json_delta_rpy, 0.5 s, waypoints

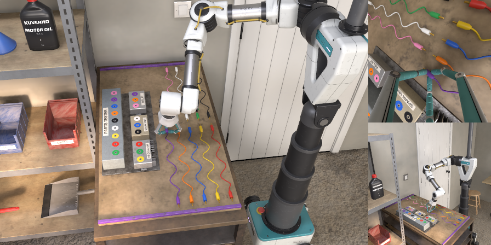R 552 -175 26, 0 -42 -91, 1 91 -42, 11, tips 0 -14 198, 10 5 199, -9 5 199. Base. Camera 682 1005 1229, -12 -71 -70, -99 15 2

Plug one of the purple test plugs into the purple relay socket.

{"arm": {"position": {"x": -0.7, "y": -1.6, "z": 28.3}, "rotation": {"roll": 0.8, "pitch": 0.3, "yaw": -1.0}, "grip": 0.00, "thumb": {"thumb_x": 0.0, "thumb_y": 13.3, "thumb_z": -4.4}, "index": {"index_x": -20.0, "index_y": -10.6, "index_z": -9.0}, "middle": {"middle_x": 19.5, "middle_y": -11.5, "middle_z": -9.0}}}
